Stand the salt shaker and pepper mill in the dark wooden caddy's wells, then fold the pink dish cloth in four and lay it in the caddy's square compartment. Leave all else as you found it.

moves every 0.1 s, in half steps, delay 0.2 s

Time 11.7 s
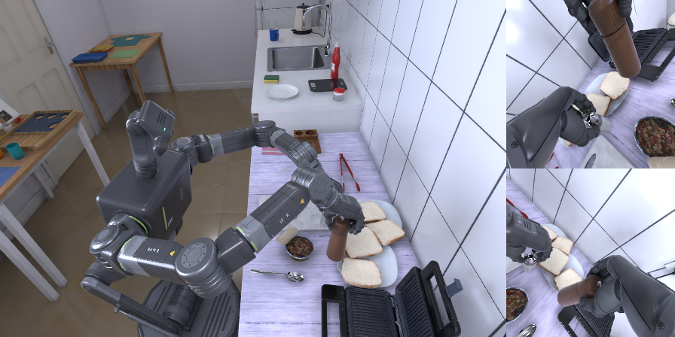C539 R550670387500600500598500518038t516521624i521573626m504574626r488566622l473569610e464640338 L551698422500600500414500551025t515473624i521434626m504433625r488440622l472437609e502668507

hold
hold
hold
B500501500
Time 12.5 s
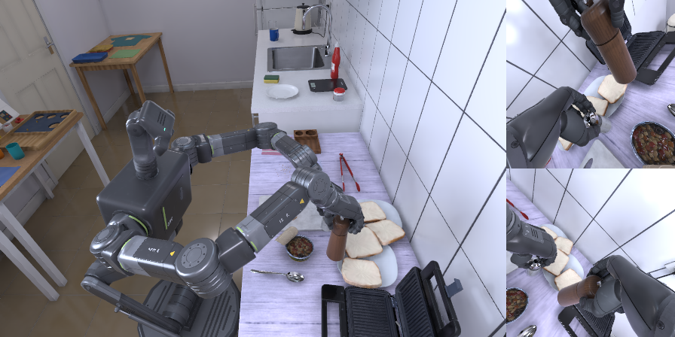C539 R551671389500600501598500518038t516521624i521573626m504574626r488566622l473569610e464640341 L551698423500600500414500551025t515473624i521434626m504433625r488440622l472437609e502668509

B495530504
B494536505
B493541505
B492546506
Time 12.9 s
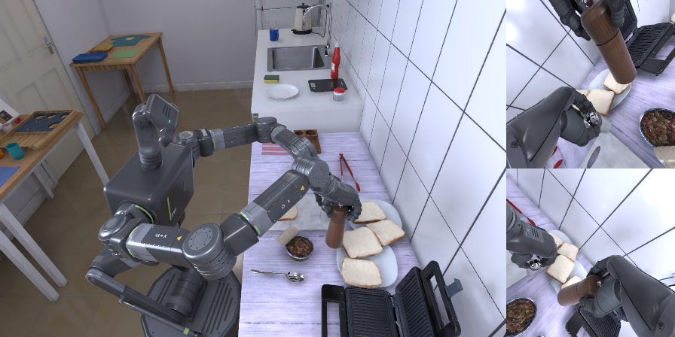C539 R552670404500600501598500520038t516521624i521573626m504574626r488566622l473569610e467641354 L552698437500600500413500550025t515473624i521434626m504433625r488440622l472437609e503668522

B491550507
B490554508
R497496502 B490558508
B490561508
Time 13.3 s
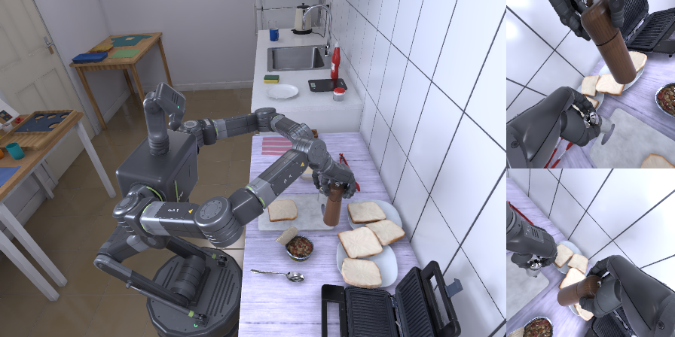C539 R555671432500600500598500522038t516521624i521573626m504574626r488566622l473569610e470641377 L554698466500600500412500548025t515473624i521434626m504433625r488440622l472437609e503668546

B489564508
B488566509
B488568509
B488569509
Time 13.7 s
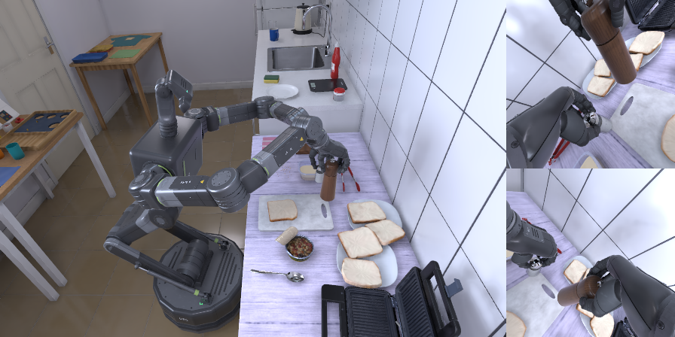C539 R558671460500600500597500524038t516521624i521573626m504574626r488566622l473569610e474641406 L556698494500600499411500546025t515473624i521434626m504433625r488440622l472437609e503668576

B488570509
B488570510
B488568509
B488567509
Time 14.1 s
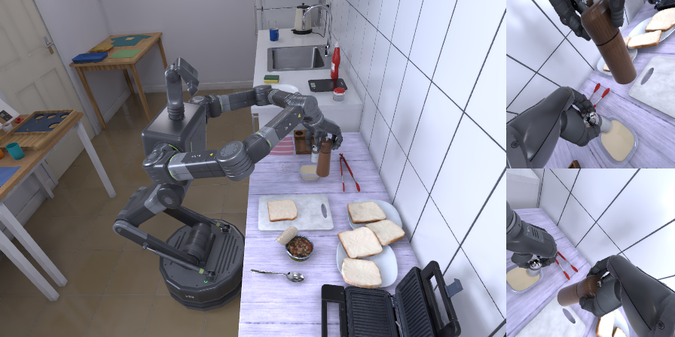C539 R560670500500600500596500527038t516521624i521573626m504574626r488566622l473569610e478641438 L557698533500600499410500543025t515473624i521434626m504433625r488440622l472437609e502668609

B488566509
B489564509
B489561508
B490558508
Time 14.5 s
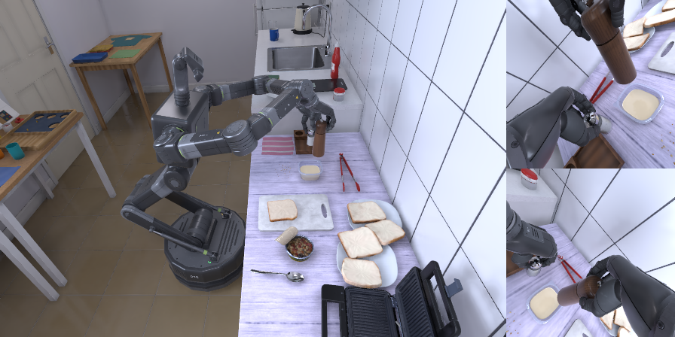C539 R561670528500600500596500529038t516521624i521573626m504574626r488566622l473569610e480641469 L557698561500600499409500541025t515473624i521434626m504433625r488440622l472437609e500668640

B491553507
Rt501532490m501487496 B492550506
B492545506
B493539506
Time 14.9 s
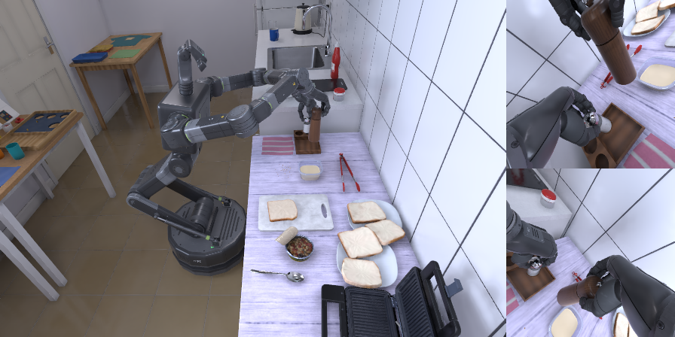C539 R561670558500600500595500532038t515520624i521573625m504574626r488566622l473569610e482641494 L556698591500600499408500539025t515473624i521434626m504433625r488440622l472437609e497668666

B494534505
B495528503
B496523503
B497517502
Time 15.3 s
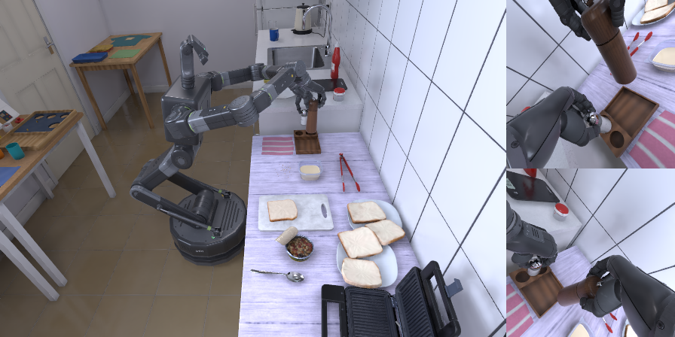C539 R560670575500600500594500533038t514520624i521573626m504574626r488566622l473569610e482641511 L556698608500600499407500538025t515473624i521434626m504433625r488440622l472437609e495668683

Lt503469488m501512495 B498511502
hold
Rt503532490
hold
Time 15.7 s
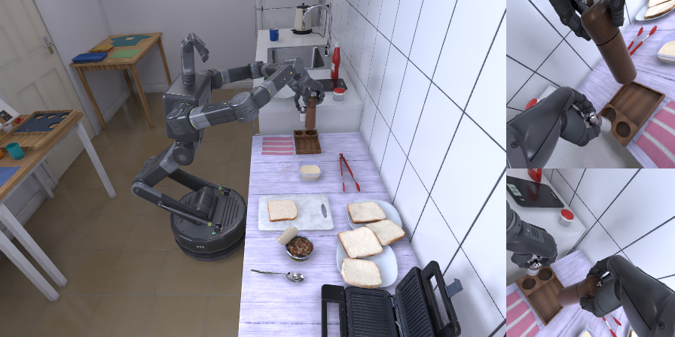C539 R560670580500600500594500533038t514520624i521573625m504574626r488566622l473569610e482641517 L555698612500600499407500537025t515473624i521434626m504433625r488440622l472437609e495668688

hold
hold
R497496502 L491506496
L485518488
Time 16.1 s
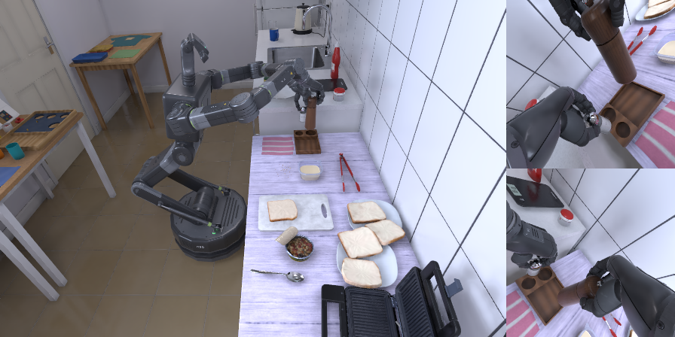C539 R560670579500600500594500533038t515520624i521573626m504574626r488566622l473569610e482641517 L555698612500600499407500537025t515473624i521434626m504433625r488440622l472437609e495668688

L480534479
L477544479
L481548484
Rt504532490 L486542490
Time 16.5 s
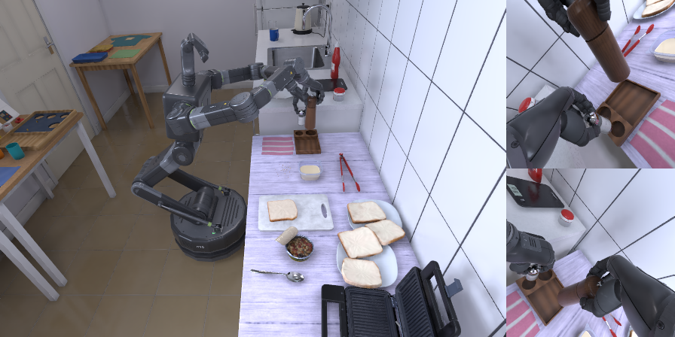C539 R560671579500600500594500533038t515520624i521573626m504574626r488566622l473569610e482641517 L552705609500600499407500537025t515473624i521434626m504433625r488440622l472437609e495672688

L492528495
L496514498
hold
L497500499
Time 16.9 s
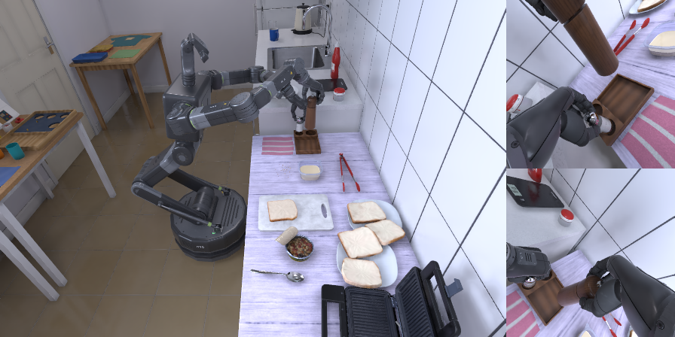C539 R560671579500600500594500533038t516520624i521573626m504574626r488566622l473569610e482641517 L551712607500600499407500537025t515473624i521434626m504433625r488440622l472437609e494675688

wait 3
L499498498
L500502500
L498506501
L497508499
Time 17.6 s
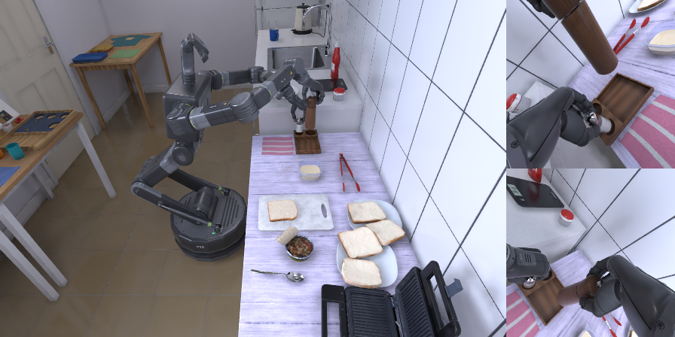C539 R560671579500600500594500533038t516520624i521573626m504574626r488566622l473569610e482641517 L551713607500600499407500537025t515473624i521434626m504433625r488440622l472437609e494676688

L497508499
L497510499
L497510499
L497510499
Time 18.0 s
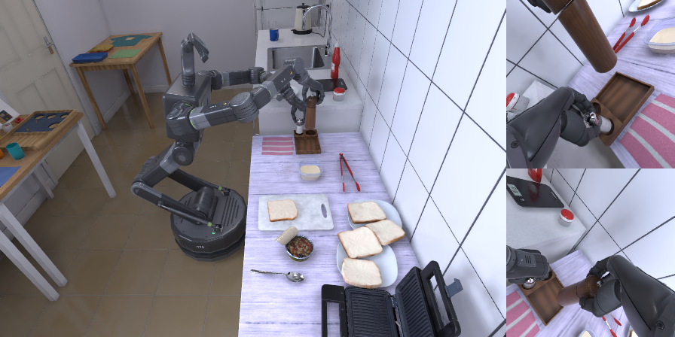C539 R560671579500600500594500533038t516520624i521573626m504574626r488566622l473569610e482641517 L551715608500600499407500537025t515473624i521434626m504433625r488440622l472437609e494677688

L497508499502498499500
L497508499
L496508498500500500500
L497508499
